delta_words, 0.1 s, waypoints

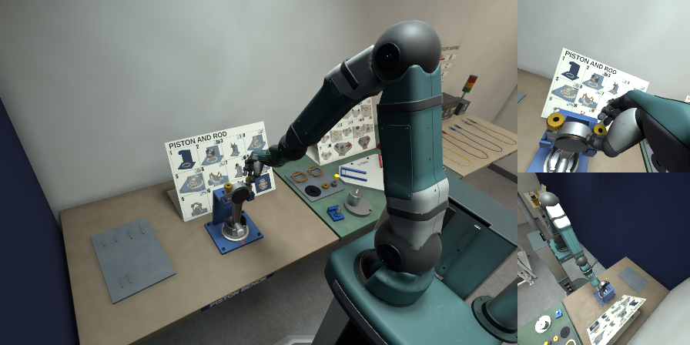R 33 605 749, -28 96 -6, -23 0 97, 33, tips 24 27 123, 24 75 125, 6 75 125. Base. Camera 856, 6 61 79, 99 -10 0

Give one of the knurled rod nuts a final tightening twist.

R down 2 tipaway 0 open 30t489477500i500505500m500505500
